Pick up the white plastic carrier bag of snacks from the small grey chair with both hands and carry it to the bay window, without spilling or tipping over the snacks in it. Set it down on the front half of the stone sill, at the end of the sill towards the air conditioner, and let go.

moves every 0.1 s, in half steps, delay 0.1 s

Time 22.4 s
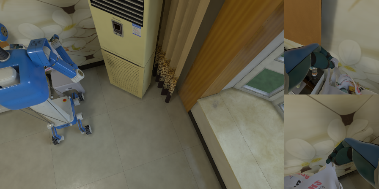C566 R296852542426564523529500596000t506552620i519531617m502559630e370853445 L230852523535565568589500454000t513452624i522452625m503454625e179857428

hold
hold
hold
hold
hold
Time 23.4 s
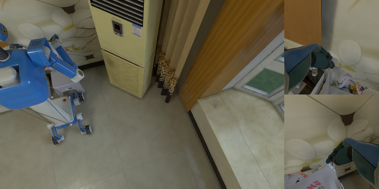C566 R296852543426564523529500596000t506552620i519531617m502559630e370853445 L230852523535565568589500454000t513452624i522451625m503454625e179857428

hold
B497498497
B492493492
B486487487
L509492492502500501500m502512492 B481482481
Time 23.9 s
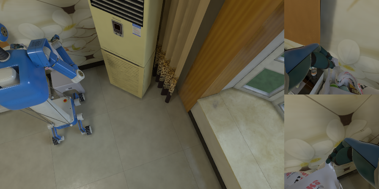C566 R299852541427564524531500595000t506552620i519532617m502560630e372853443 L233852523537564567588499452000t513452624i522451625m503455625e181857428

B475477475
L510490495 B469472469
B463468464
B459465460
B455462456
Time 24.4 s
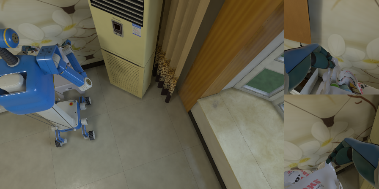C566 R336852524430564532543500590000t507552620i519532617m502559630e396853416 L268852514545565562581500442000t513452624i523451625m504454625e205857427

B452459453
B449457450
B447455449
B445453447
B445453447
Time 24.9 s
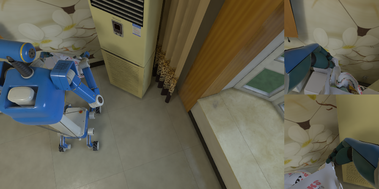C566 R384852491437564545559501581000t507552620i519532617m501559630e422853374 L316853494555565552569500428000t513452624i523451625m504454625e237857420

B444454446
B446455447
B448456450
B450457451
B453460454
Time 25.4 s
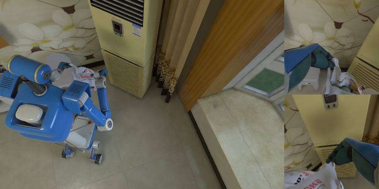C566 R423852452446564555572501569000t507552620i519532617m501559630e439853335 L357852467563565542555500417000t513452624i523451625m504455625e263857410

B457463458
B461467462
Rm504476487 B466471467
B472475472
B477479477
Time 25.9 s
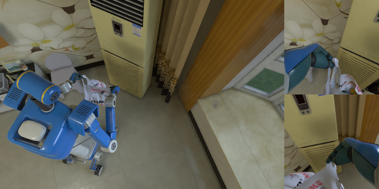C566 R451852412455563563582500558000t507552620i519532617m502560630e449854291 L388852437569564532542500409000t513452624i523450625m504455625e289857394

B483484483
B489490489
Rt512527484 B495496494
B500498497
B504495498
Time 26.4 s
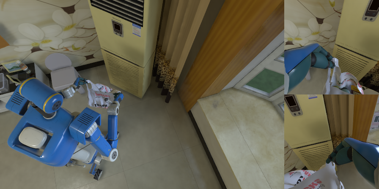C566 R457852402458563565584500554000t507554619i519532617m503561630e451854281 L395852430570565529538500408000t513452624i523450626m504455625e294856390

B507491496
Rt513524485 B510487492
B513483489
Rt512523486 B516478488
B519475485
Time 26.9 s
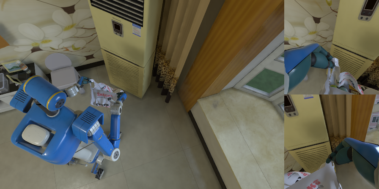C566 R468852402460564566586500552000t508557617i519533617m502562631e459853280 L407852432572564527535500406000t513452624i523450626m504455625e306857395

B521472483
B524468480
B527464478
Rt511521487 B529461476
B531458475
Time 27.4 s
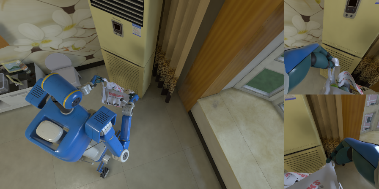C566 R493852400465564568589500546000t508558617i519533618m502562631e473853279 L433852434574564522529500404000t513452624i523450626m504455625e327857402

Rt511520488 B533454473
Rm503472485 B535452471
B537449469
Ri498490493 B538447468
B539445467
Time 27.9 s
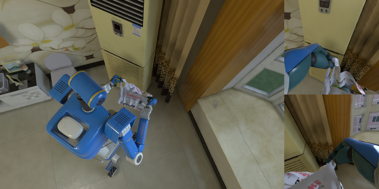C566 R532852393472564572593500536000t509559616i519534618m503563631e498853274 L476852432575564514518500402000t513452624i523450625m504455625e366857412

R501492496 B541444466
B542441465
B542440465
B544439464
B544439463
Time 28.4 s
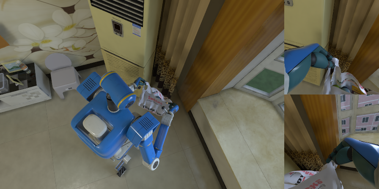C566 R577852378482564575597500524000t509559616i519533618m504563631e528853265 L527852425576565504505500400000t514452624i523450626m504455625e415857419

B544439463
B544438463
B544439463
B543440464
B544439464
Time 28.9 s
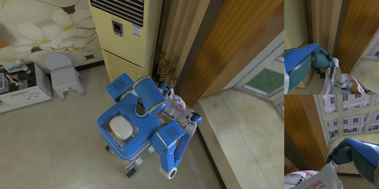C566 R627852354493564577600500509000t509559616i519533618m504563631e564853249 L585852408576564493490500400000t514452624i523450626m504455625e478857419

B542441465
B541443466
B540445467
B539445467
B537448468
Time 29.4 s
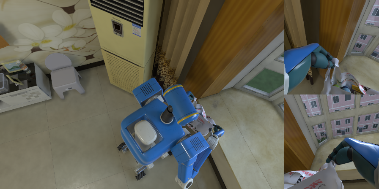C566 R666852328503564577600500496000t509559616i519533618m504563631e591853231 L631852386575564483478500403000t514452624i523450626m504455625e527857411

B535451471
B534454473
B532457474
B530460475
B527463477
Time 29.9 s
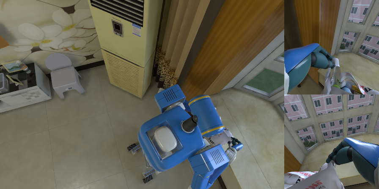C566 R695852303511564576599500486000t509559616i519533618m504563631e610853215 L666852365572565475468500405000t514452624i523450626m504455625e564857401

B525466479
B522469482
B519474484
B517478486
B514482489
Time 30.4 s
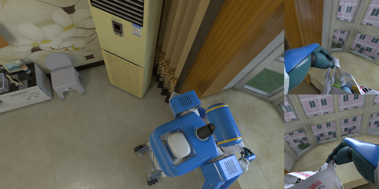C566 R711852287516564576598501479000t509559616i519533618m504563631e619853206 L686852350571565471462500407000t514452624i523450626m504455625e585857394

B511485492
B507490494
B505494496
hold
hold
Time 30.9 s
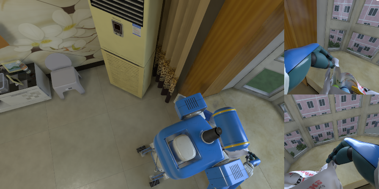C566 R717852280517564575597501477000t509559616i519533618m504563631e625853201 L694852344570565469460500408000t514452624i523449626m504455625e595857389

hold
hold
hold
hold
hold
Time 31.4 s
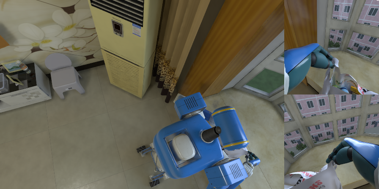C566 R717852281517564575597500477000t509559616i519533618m504563631e625853200 L694852345570565469460500408000t514452624i523450626m504455625e595857389

hold
hold
hold
hold
R496496499 L497494500
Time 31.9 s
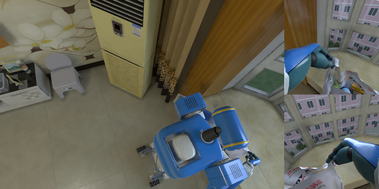C566 R717852281518564575597500477000t509560616i519533618m504563631e625853200 L694852345570564469460500408000t514452624i523450626m504455625e595857389

hold
R497494500
hold
hold
hold
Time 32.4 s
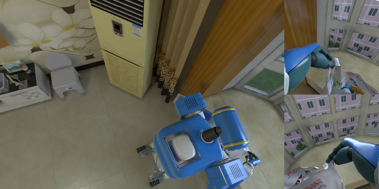C566 R717852281518564575597500477000t509560616i519533618m504563631e624853201 L694852345570564469460500408000t514452624i523450626m504455625e595857389

hold
R496492499500500500500 L494494500
hold
hold
hold
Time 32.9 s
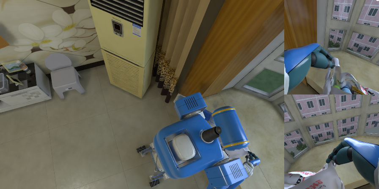C566 R717852281517564575597501477000t508559616i519533618m504564631e625853200 L694853345570565469460500408000t514452624i523450626m504455625e595857389

hold
hold
hold
hold
hold
